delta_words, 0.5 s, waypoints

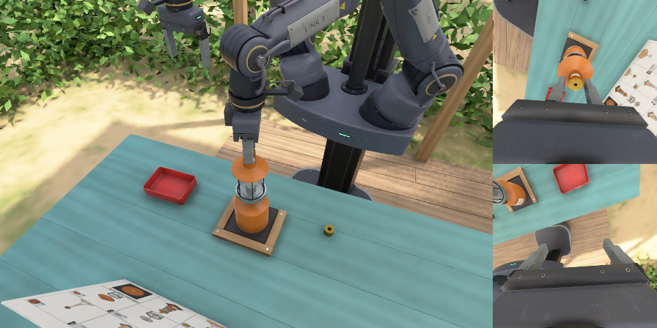R -164 339 728, 0 100 0, -81 0 59, 110. L -9 429 455, 0 100 0, -10 0 -99, 37. Base. Camera 710, -3 72 70, 100 4 0

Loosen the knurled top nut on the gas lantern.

R right 0 tipaway 0 L left 1 near 1 cw 35
